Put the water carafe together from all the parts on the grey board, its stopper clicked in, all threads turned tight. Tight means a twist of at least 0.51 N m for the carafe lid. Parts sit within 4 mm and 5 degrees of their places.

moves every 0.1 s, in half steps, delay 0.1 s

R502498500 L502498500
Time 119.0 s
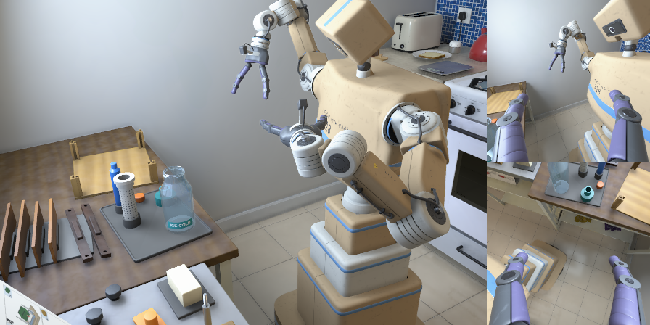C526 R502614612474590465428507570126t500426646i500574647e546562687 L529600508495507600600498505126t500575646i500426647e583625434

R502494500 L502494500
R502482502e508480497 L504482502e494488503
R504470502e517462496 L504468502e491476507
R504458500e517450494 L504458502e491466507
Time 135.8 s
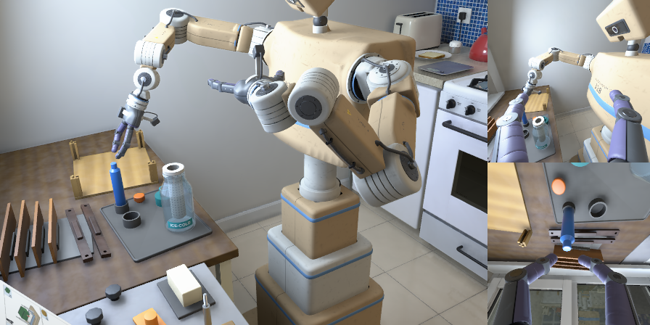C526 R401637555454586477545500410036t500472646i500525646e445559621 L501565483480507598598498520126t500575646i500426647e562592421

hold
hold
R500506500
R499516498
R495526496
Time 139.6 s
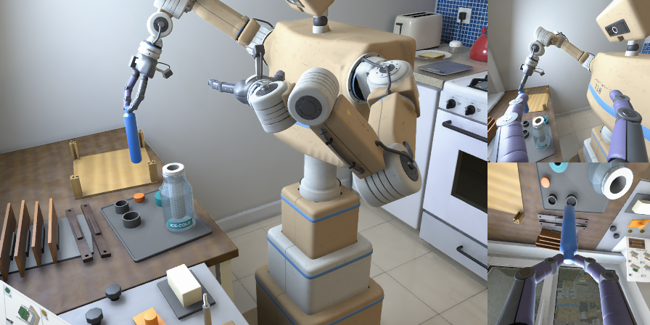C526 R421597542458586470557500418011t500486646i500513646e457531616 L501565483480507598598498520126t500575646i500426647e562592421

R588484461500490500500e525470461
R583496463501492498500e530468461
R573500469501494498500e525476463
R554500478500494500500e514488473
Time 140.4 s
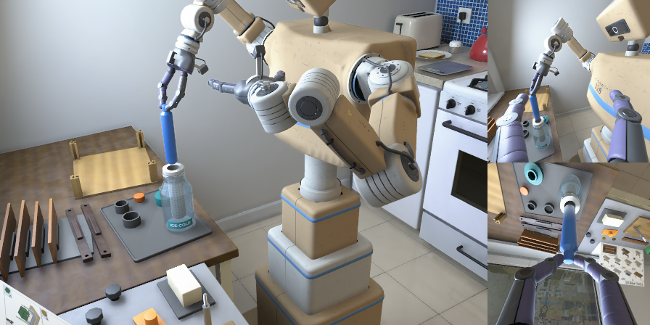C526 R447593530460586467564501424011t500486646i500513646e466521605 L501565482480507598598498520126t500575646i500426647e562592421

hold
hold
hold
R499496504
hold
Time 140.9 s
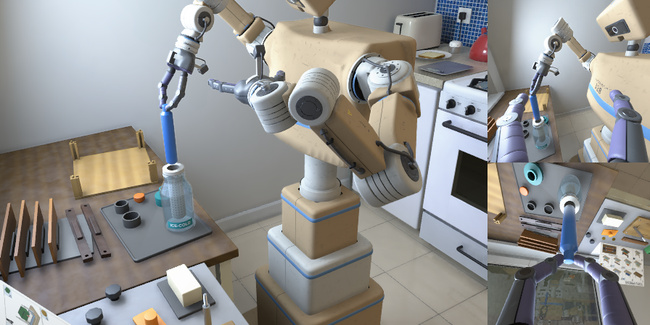C526 R447593530461586467565500424011t500486646i500513646e466521605 L501565482480507598598498520126t500575646i500426647e562592421

hold
hold
R503508505498500499500
R503518505
R500524506
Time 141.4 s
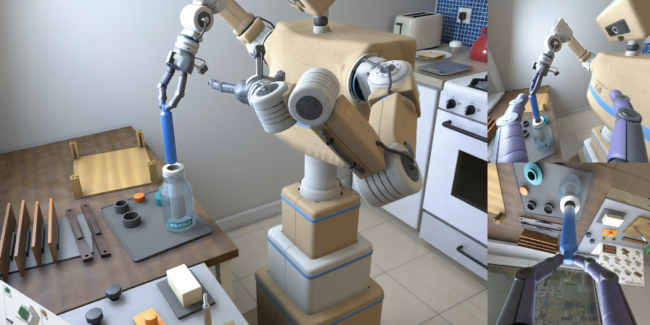C526 R447594530461586467565500424011t500486646i500513646e466522605 L501565482480507598598498520126t500575646i500426647e562592421

R501530504
R501540502
R501548502498500499500
R501566502
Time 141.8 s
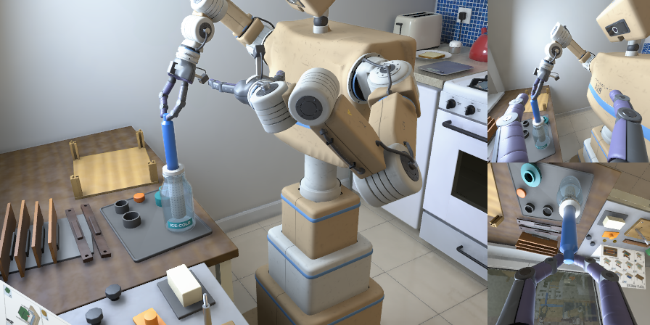C526 R447601530461586466564500424011t500486646i500513646e463525603 L501565482480507598598498520126t500575646i500426647e562592421

R503582505e473540471
R503586503e474544468
R503586503e474550468
R501580502e475552472
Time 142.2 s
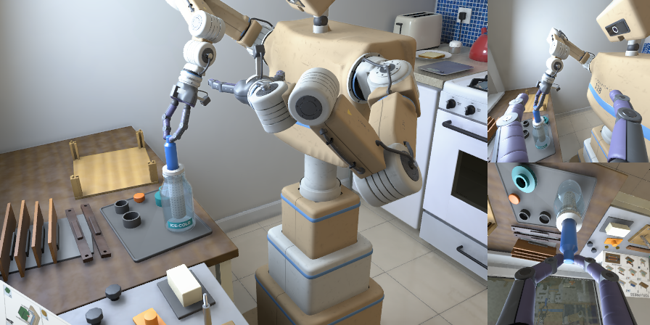C526 R447616530461586466564499424011t500486646i500513646e457533598 L501565482480507598598498520126t500575646i500426647e562592421

R501568502e480548476
R501546504
R503528505t500514494i500479490
R503512503t500505498i500492497
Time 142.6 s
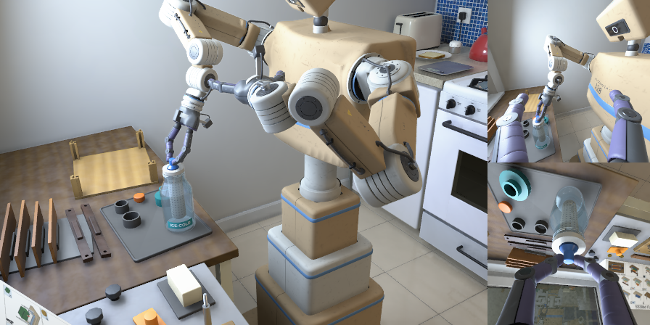C526 R447634530461586466564499424011t500486646i500513646e453543592 L501565482480507598598498520126t500575646i500426647e562592421

Rt500499500i500501500
Rt500497500i500503500
Rt500495500i500505500
Rt500493500i500507500
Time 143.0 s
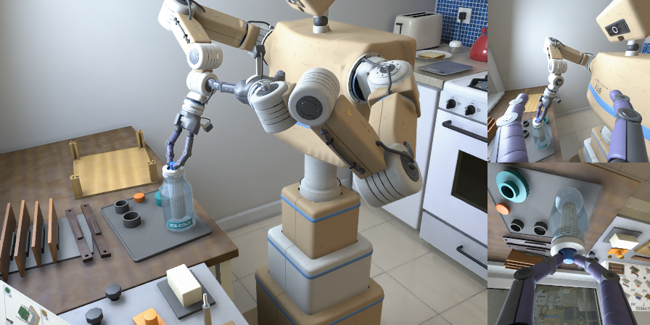C526 R447636530461586466565499424016t500483646i500516647e453544592 L501565482480507598598498520126t500575646i500426647e562592421

Ri500505500
hold
hold
hold
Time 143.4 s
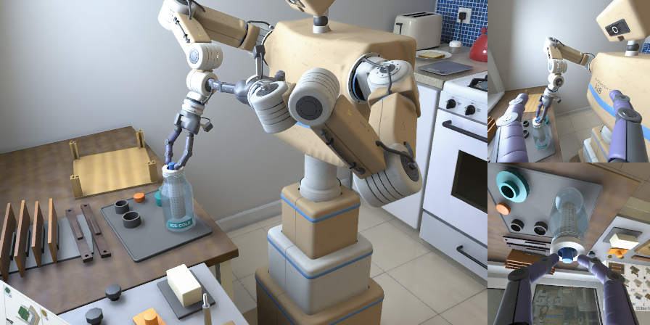C526 R447636530461586466565499424028t500477646i500522646e453544592 L501565482480507598598498520126t500575646i500426647e562592421

R501490502504492501500 L498508508498498499500t500496500i500504500
R499480502510484503500t500501500 L492524512496496499500t500491503i500513504e513502498
R498466506519470505500 L484546520493492496500t500497500i500503500e515510498
R496460513527454508500t500494500i500507500 L477566529489488495500t500492502i500514503
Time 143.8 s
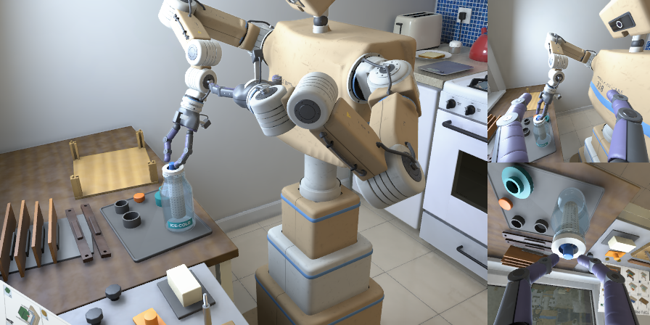C526 R447634530462586467569502427028t500477646i500522646e453543593 L500568483479508597598498522123t500570647i500431648e563592421

R484472533533440509500t500482500i500519500 L472578534487484494500t500502499i500496499
R475494551535432508500t500471500i500529500 L469584535487482494500i500495498
R473518557535426508500t500476500i500525500e490502543 L466590538488480492500
R475536551533424507500 L467588536487480494500t500502499
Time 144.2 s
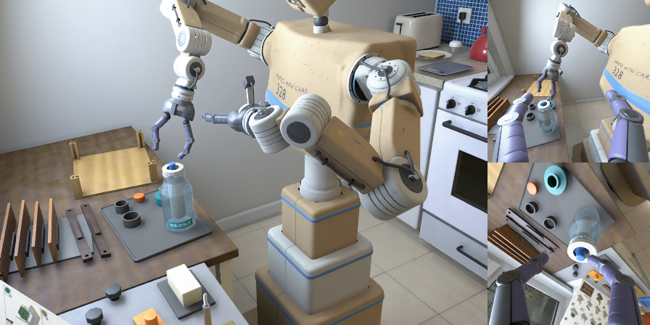C526 R444629536470591473592520465062t500459646i500538647e453539601 L494585489469518593595496532119t500569647i500433648e565599423

R479550546534422505500 L469592535487480494500
R481558545532422503500t500499500 L469592535489480495500
R480560542529420502500e479544509 L467590534491478495500
R480560540525422501500e479550509 L467588534490478497500
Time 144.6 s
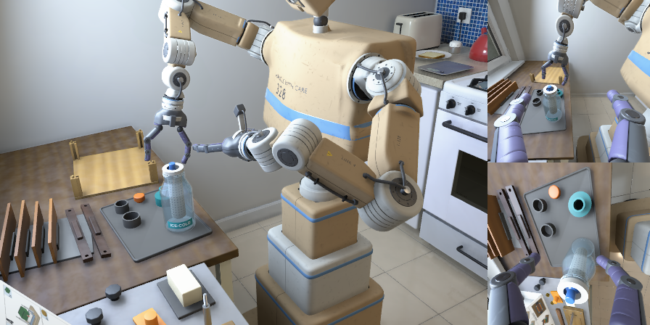C526 R439641548481597483591524533091t500446646i500553647e450543605 L485608498455528585588495548124t500571646i500430647e566609427

R482562543523420498500e479556507 L469590537492478498500
R482560541521420498500e480562505 L469588535494478498500
R480562540520418495500e483562501 L467590534494476498500
R480562540518420495500e488552497 L467592534494476500500
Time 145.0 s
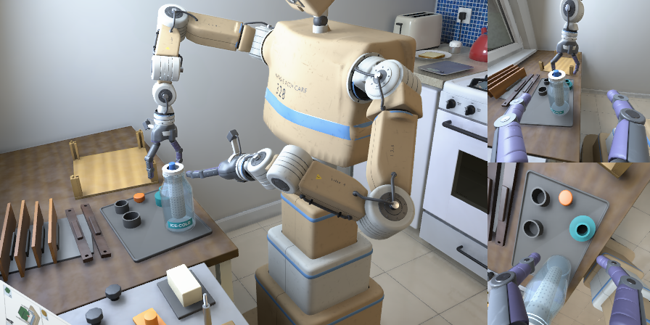C526 R434656557491599492555512583091t500446646i500553647e446555608 L477628505443532575579496561124t500571646i500430647e567620434

R484554535514428494500e491548493 L467592534494476500500
R488542528510440493500e494540492 L470588533496478501500
R492530521505458495500 L470584531498478501500
R496518513503472497500 L473576528497480503500
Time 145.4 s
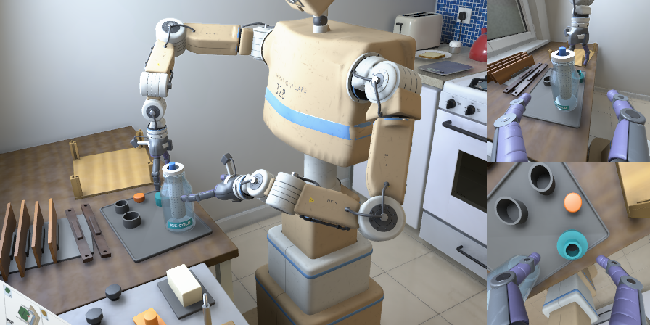C526 R431667564500600499509501600091t500446646i500553647e444565608 L470649512432535564568498573124t500571646i500430647e569632446

R498506506 L482556520497484503500
R501500502502496501500 L488534511499490502500
L495514505
hold
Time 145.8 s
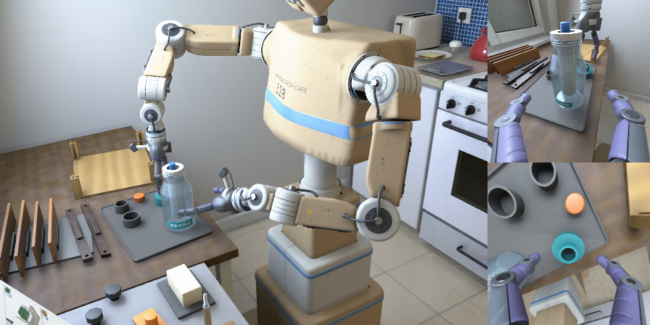C526 R430669565501600500500500600091t500446646i500553647e444566607 L466659515426534557561500579124t500571646i500430647e571638456

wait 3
R504496499 L502496501
L504494501
R502496499
hold
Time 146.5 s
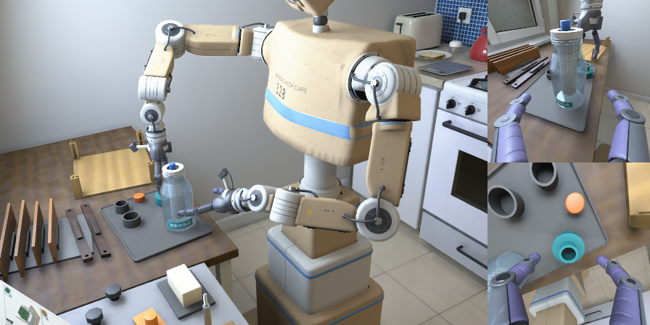C526 R430669565501600501500499600091t500446646i500553647e444566607 L465659516425534557560500580124t500571646i500430647e571639457

hold
hold
R504506501 L492502506
R504516501 L479508517
R502528501498502501500e498530499 L461516528
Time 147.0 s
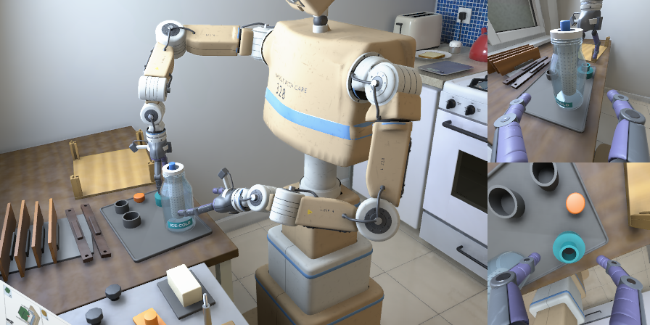C526 R431670565501600501500499600091t500446646i500553647e444567606 L465660516425534557560500580124t500571646i500430647e570639457

R502538501e498542501 L450522538499498502500
R504542501e501542498 L444524542
R502538501t500506500i500495500 L449522542t500494500i500506500
R501526498 L462514531t500491501i500505501
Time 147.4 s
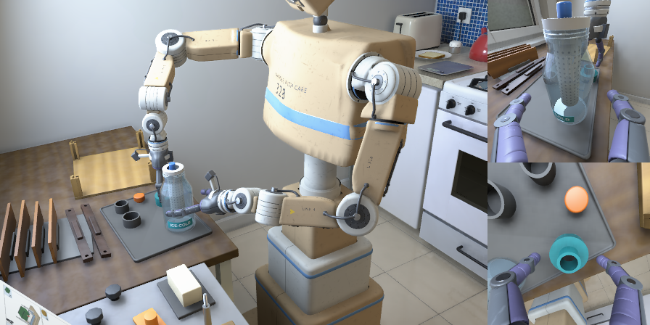C526 R431678565500600500501500600091t500446646i500553647e443574606 L454665524425534557560500580124t500571646i500430647e560640466

R504518499 L478510521t500485503i500521504
Ri500497500 L489504509t500498500i500504500
hold
R502496499t500498500i500499500 Lt500504498i500497498
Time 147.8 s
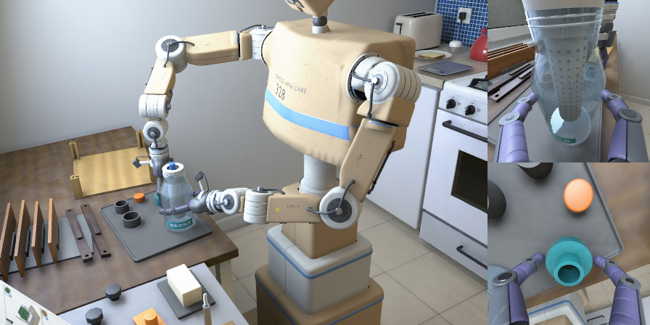C526 R431683565500600500501500600080t500452646i500549647e443578605 L447668529425534556560500580098t500558648i500444649e554639471

Rt500504500i500490500 Lt500499499i500501499
Rt500503500i500495500 Lt500497499
Rt500504500i500495500 Lt500494499i500503499
Ri500495500 Lt500495500i500503500
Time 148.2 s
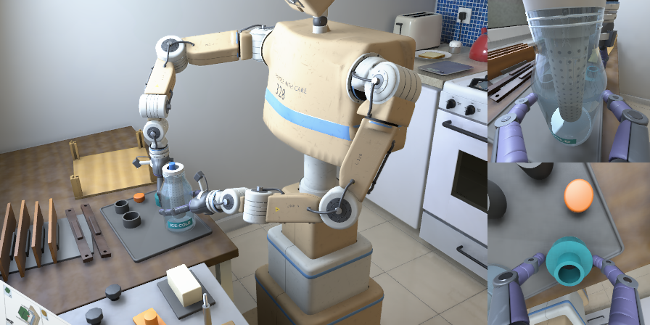C526 R431683565500600499501501600072t500454646i500542647e443578605 L447668529425534556560500580102t500560646i500442647e554639471

Rt500502500 Li500504499
Rt500504500i500495500 Lt500498500i500505500
Rt500501500i500498500 Lt500498500i500505500
Rt500514498i500479496 Lt500497500i500505500
Rt500527495i500462488 Lt500497500i500505500
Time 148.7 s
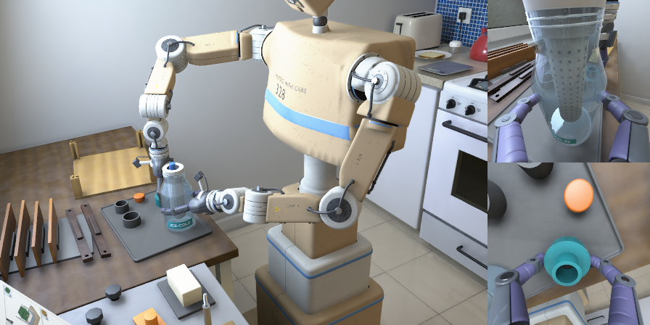C526 R431683565500600499501501600066t500456646i500539647e443578605 L447668529425534556560500580091t500555646i500448647e554639471

Rt500535491i500452481 Lt500501500i500501500
Lt500487500i500520499
Rt500536490i500451480 Lt500473498i500539493
Lt500463495i500551486
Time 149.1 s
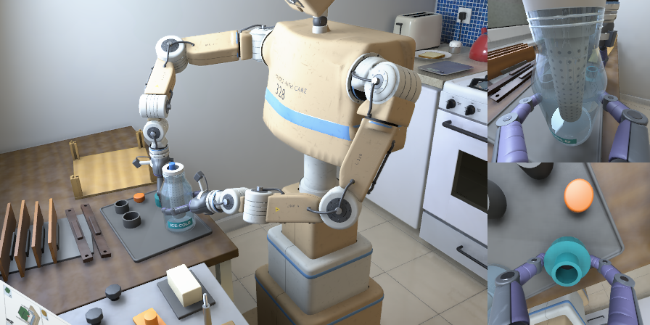C526 R431683565500600499501501600062t500459646i500537646e443578605 L447668529425534556560500580084t500552646i500452646e554639471

hold
Lt500462493i500552484
hold
hold
R502486501
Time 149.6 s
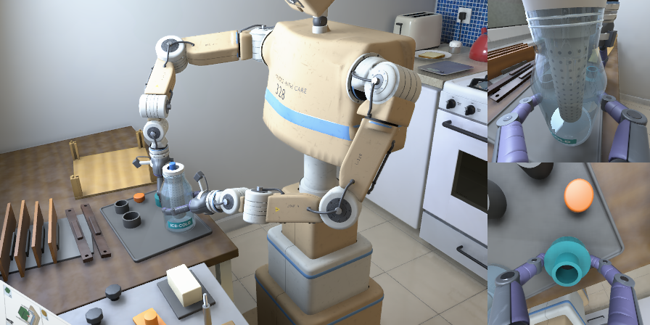C526 R431683565500600499501501600061t500459646i500537646e443578605 L447668529425534556560500580082t500551646i500452646e554639471

R502470501500496500500
R505448497499482498500
R507428491498466493500
R509412484498456491500
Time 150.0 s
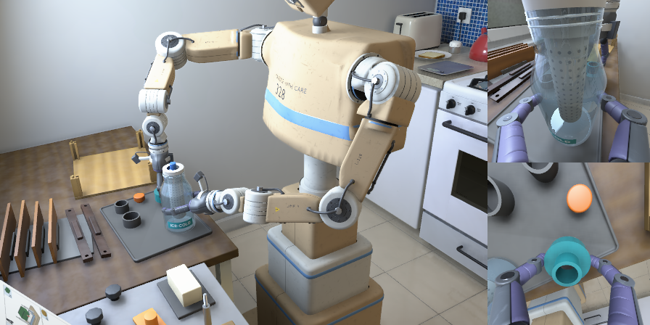C526 R431677564501600499495501600061t500459646i500537646e443574607 L447668529425534556560500580082t500551646i500452646e554639471

R511404474496452491500
R513404468496452491500
R515406469494452490500
R516404467494450492500
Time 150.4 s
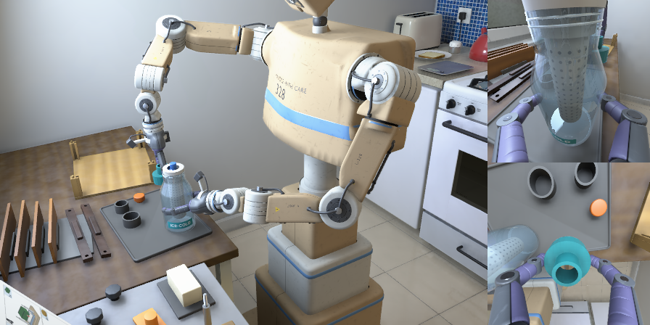C526 R433658560508600498462505592061t500459646i500537646e444561606 L447668529425534556560500580082t500551646i500452646e554639471

R516404467492450491500
R516406465492452491500
R518408459490450491500
R524424444488446490500
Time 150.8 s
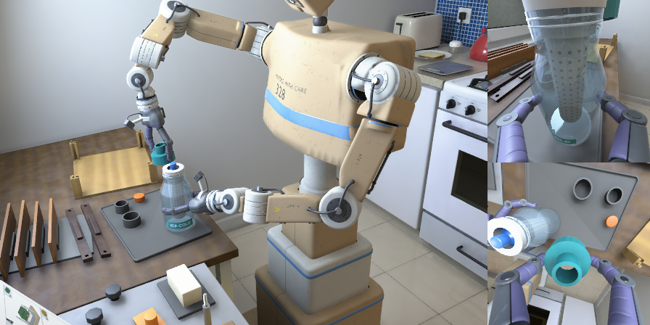C526 R436637552515599496431514571061t500459646i500537646e449548602 L447668529425534556560500580082t500551646i500452646e554639471

R530442432486444490500
R531470428488450492500
R530488430487458494500
R525498449491472495500
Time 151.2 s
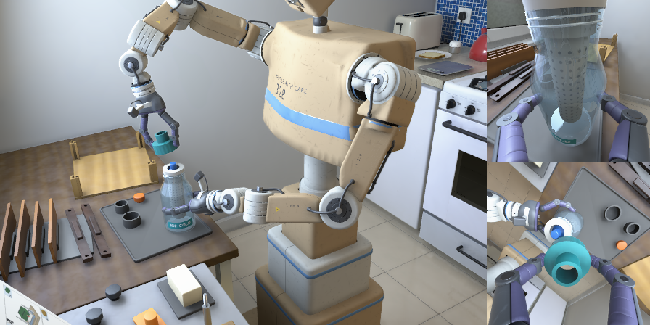C526 R441625538524597495410524537061t500459646i500537646e455542589 L447668529425534556560500580082t500551646i500452646e554639471

R517500469494482498500
R508498486496492499500
hold
hold
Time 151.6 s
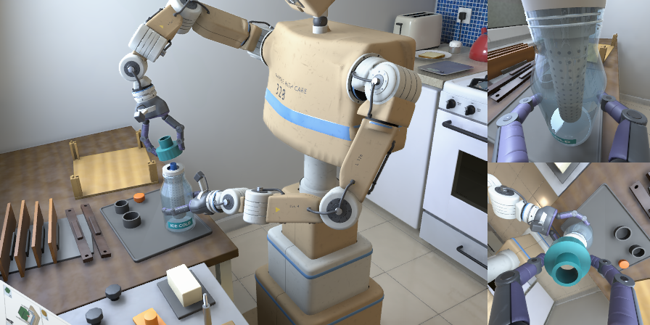C526 R445625530527596494406527521061t500459646i500537646e457543582 L447668529425534556560500580082t500551646i500452646e554639471

R503498503
R503500503
R501510502
R501522502
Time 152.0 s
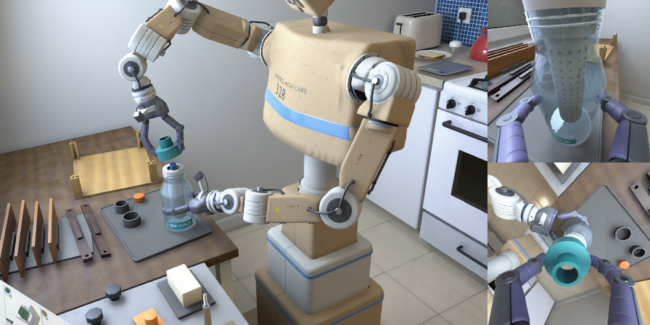C526 R444625530527596494406528521061t500459646i500537646e457543583 L448668529425534556560500580082t500551646i500452646e554639471

R501532502
R504534501
R504530501
R504522501
